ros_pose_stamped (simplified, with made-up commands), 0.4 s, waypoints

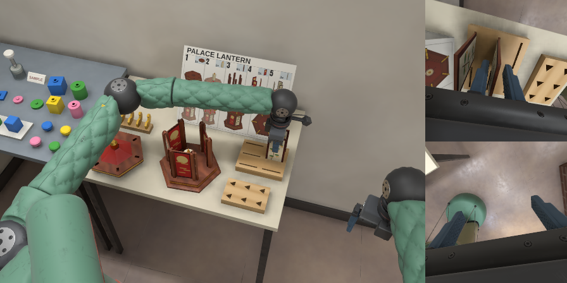R 510 -537 340, 0 0 -100, 0 -100 0, 110. L 826 -167 111, 0 -1 -100, -98 -22 0, 24. Base. Camera -48 -439 1236, 54 33 -78, 50 -87 -2
right_pose: {position: {x: 0.5100, y: -0.5372, z: 0.3397}, orientation: {x: -1.000, y: 0.000, z: 0.001, w: 0.001}}
right_gripper: {position: 0.1100}
left_pose: {position: {x: 0.8265, y: -0.1671, z: 0.1113}, orientation: {x: 0.780, y: -0.626, z: 0.001, w: 0.003}}
left_gripper: {position: 0.0240}
base: {forward: 0.0000, left: 0.0000, turn_left: 0.000}

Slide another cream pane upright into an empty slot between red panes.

right_pose: {position: {x: 0.5101, y: -0.5376, z: 0.3395}, orientation: {x: -1.000, y: 0.000, z: 0.000, w: 0.000}}
left_pose: {position: {x: 0.8264, y: -0.1675, z: 0.1116}, orientation: {x: 0.780, y: -0.626, z: 0.002, w: 0.003}}
left_gripper: {position: 0.0000}
base: {forward: 0.0000, left: 0.0001, turn_left: 0.001}
